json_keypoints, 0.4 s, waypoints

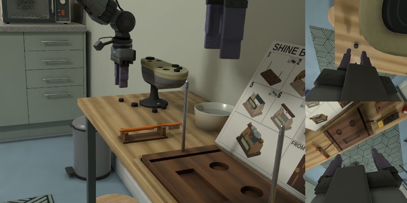R 299 -179 292, 0 0 -100, 0 -100 0, 94. L 144 479 69, -1 0 -100, 33 -94 0, 33. Base. Camera 137 -757 367, 9 96 -28, 100 -8 4
{"right": {"points": [298.9, -179.2, 411.6, 298.9, -122.2, 291.6, 298.9, -236.2, 291.6]}, "left": {"points": [144.5, 479.5, 188.5, 152.7, 454.3, 68.6, 135.1, 504.1, 68.5]}, "base": [0.0, 0.0, 0.000]}

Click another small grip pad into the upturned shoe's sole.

{"right": {"points": [298.8, -179.0, 411.2, 298.8, -122.0, 291.2, 298.8, -236.0, 291.2]}, "left": {"points": [144.3, 480.1, 171.0, 152.3, 455.0, 51.0, 135.2, 505.0, 51.0]}, "base": [0.1, 0.1, 0.000]}
